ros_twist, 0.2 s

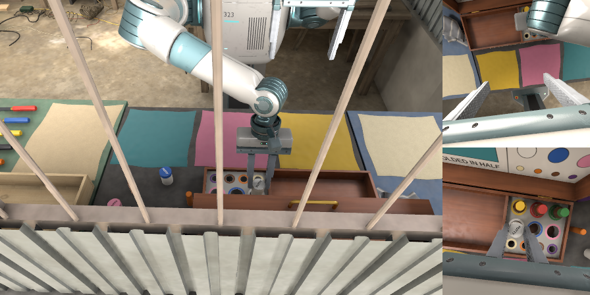R 693 35 96, 21 0 -98, -1 -100 0, 34. L 509 120 375, 0 0 -100, 0 -100 0, 128. Base. Camera 1144 -45 784, -64 -3 -77, -3 100 -1

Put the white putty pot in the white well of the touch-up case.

right_twist: {linear: {x: 0.000, y: -0.002, z: -0.001}, angular: {x: 0.00, y: 0.00, z: 0.00}}
right_gripper: {position: 0.032}
left_twist: {linear: {x: 0.000, y: 0.000, z: 0.000}, angular: {x: 0.00, y: 0.00, z: 0.00}}
left_gripper: {position: 0.128}
cmd_vel: {linear: {x: 0.000, y: 0.000}, angular: {z: 0.00}}
